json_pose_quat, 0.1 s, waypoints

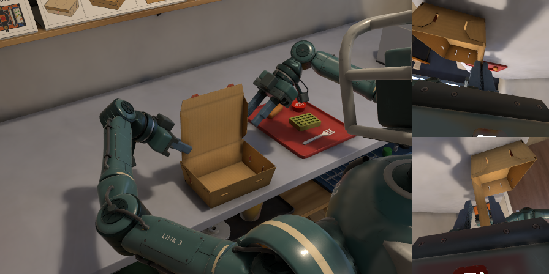R 580 -153 129, 2 77 -64, -100 5 3, 33. L 598 37 99, -8 -76 -64, 100 -9 -2, 3. Base. Camera -258 570 789, 69 -48 -55, -57 -82 0
{"right": {"position": [0.580, -0.153, 0.129], "rotation": [0.297, -0.619, 0.661, 0.304], "gripper": 0.033}, "left": {"position": [0.598, 0.037, 0.099], "rotation": [0.281, 0.665, 0.615, -0.317], "gripper": 0.003}, "base": [0.000, 0.000, 0.000]}

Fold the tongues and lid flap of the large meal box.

{"right": {"position": [0.583, -0.161, 0.164], "rotation": [0.276, -0.523, 0.740, 0.322], "gripper": 0.025}, "left": {"position": [0.598, 0.038, 0.100], "rotation": [0.282, 0.664, 0.616, -0.315], "gripper": 0.000}}
